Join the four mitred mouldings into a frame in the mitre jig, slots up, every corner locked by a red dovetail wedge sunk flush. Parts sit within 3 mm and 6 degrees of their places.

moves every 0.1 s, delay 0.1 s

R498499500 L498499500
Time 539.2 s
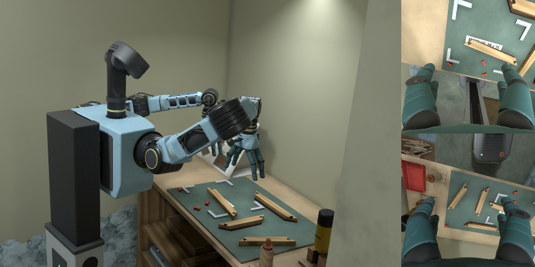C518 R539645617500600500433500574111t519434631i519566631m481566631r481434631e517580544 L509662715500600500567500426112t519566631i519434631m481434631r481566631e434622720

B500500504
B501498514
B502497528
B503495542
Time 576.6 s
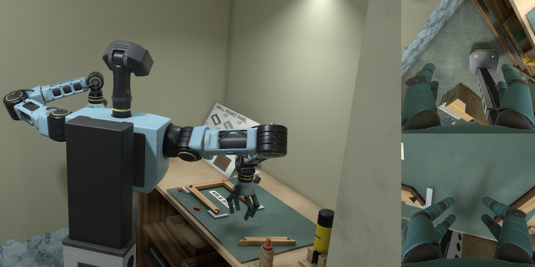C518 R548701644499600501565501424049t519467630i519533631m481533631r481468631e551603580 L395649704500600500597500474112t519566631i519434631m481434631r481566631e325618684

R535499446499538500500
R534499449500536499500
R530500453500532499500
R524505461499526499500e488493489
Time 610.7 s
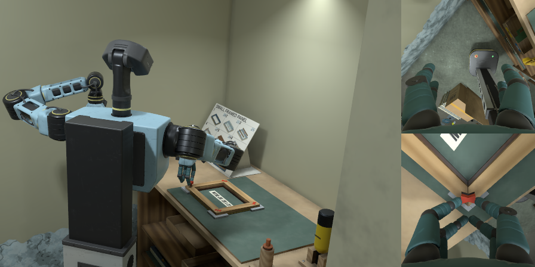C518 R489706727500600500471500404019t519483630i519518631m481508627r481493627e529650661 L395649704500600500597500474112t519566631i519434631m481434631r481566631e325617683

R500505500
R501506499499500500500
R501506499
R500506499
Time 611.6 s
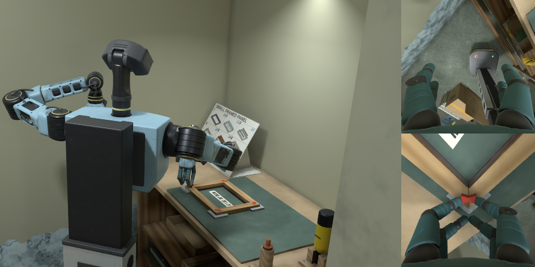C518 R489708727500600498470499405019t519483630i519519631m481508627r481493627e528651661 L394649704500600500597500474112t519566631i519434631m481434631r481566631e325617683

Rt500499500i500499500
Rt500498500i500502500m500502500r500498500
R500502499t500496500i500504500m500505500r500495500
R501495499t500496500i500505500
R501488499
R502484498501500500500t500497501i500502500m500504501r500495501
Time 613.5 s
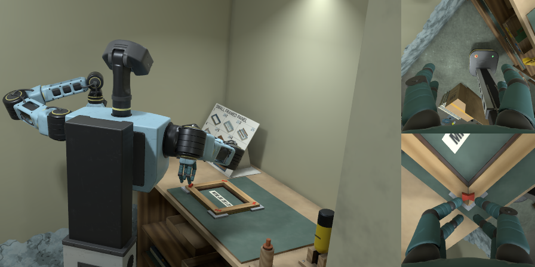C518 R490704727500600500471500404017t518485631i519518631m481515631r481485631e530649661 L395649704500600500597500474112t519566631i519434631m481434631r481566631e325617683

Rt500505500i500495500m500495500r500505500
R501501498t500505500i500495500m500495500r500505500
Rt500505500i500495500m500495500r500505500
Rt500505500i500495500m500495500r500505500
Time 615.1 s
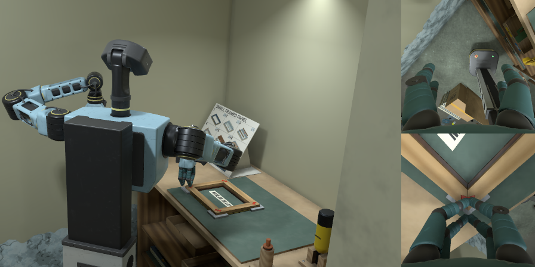C518 R490708726501600500471500404000t518497630i519507630m481505631r481495631e528651661 L394649704500600500597500474112t519566631i519434631m481434631r481566631e325617684

hold
hold
hold
R502508499t501511494i500480490m500480488r500521488
R502501499t501499499i500494497m500494495r500506495
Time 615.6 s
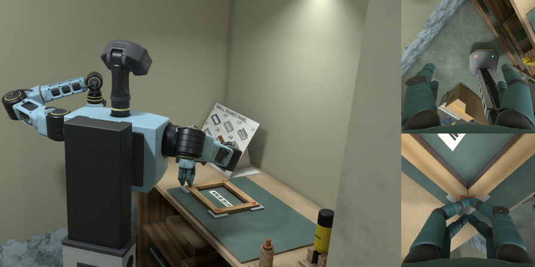C518 R490708726501600500471500404000t518497630i519507630m481505631r481495631e528651661 L394649704500600500597500474112t519566631i519434631m481434631r481566631e325617684

R502491499t501485501i500510500m500511499r500488499
R502480497501501501500t500481501i500516501m500517500r500482500
R507466484501507501500m500516501
R513457469501514500500t500492501
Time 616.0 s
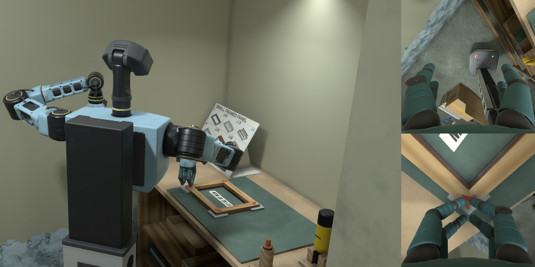C518 R490705727500600500470500405018t519482631i519517630m481516630r481483631e531649660 L395649705500600500597500474112t519566631i519434631m481434631r481566631e325617683

R521456452500522500500
R528459441499528500500
R531463435499532501500
R532464433499533501500
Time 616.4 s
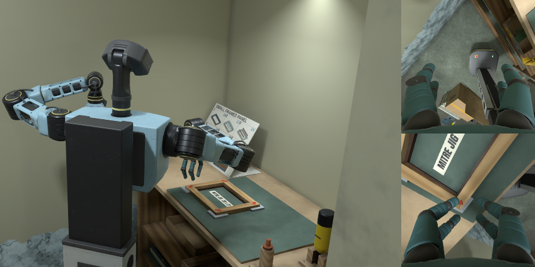C518 R498691711500600501447501415029t519477631i519523631m481523631r481477631e545646647 L394649704500600500597500474112t519566631i519434631m481434631r481566631e325617683

R530466435499531500500
R528469440498529500500
R523474449498525500500
R519478458498520500500
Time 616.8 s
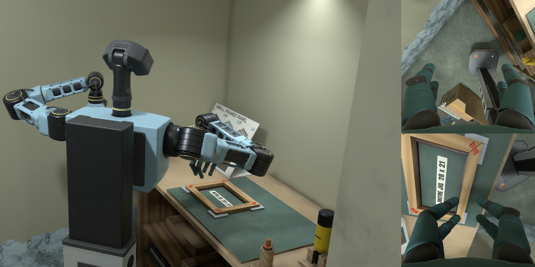C518 R509680691500600502421501439029t519477631i519523631m481523631r481477631e556640629 L395649704500600500597500474112t519566631i519434631m481434631r481566631e325617683

R514484469498514500500
R509489479498510500500
R505494488
hold
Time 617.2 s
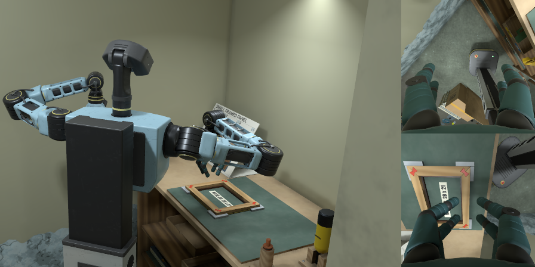C518 R514674682500600501412500453029t519477631i519523631m481523631r481477631e559636621 L395649704500600500597500474112t519566631i519434631m481434631r481566631e325617683

hold
hold
hold
hold
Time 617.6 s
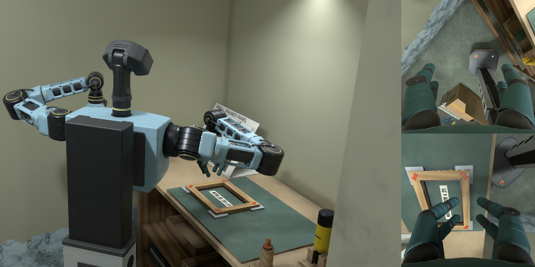C518 R514674681500600500411500454029t519477631i519523631m481523631r481477631e559636621 L395649704500600500597500474112t519566631i519434631m481434631r481566631e325617683

hold
hold
hold
hold
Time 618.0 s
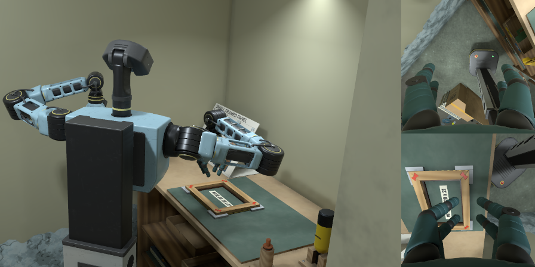C518 R514674681500600500411500454029t519477631i519523631m481523631r481477631e559636621 L395649704500600500597500474112t519566631i519434631m481434631r481566631e325617683

hold
hold
hold
hold
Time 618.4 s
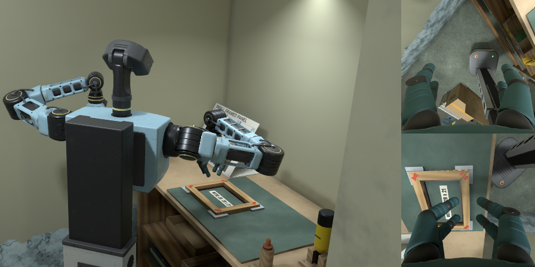C518 R514674681500600500411500454029t519477631i519523631m481523631r481477631e559636621 L395649704500600500597500474112t519566631i519434631m481434631r481566631e325617683

done
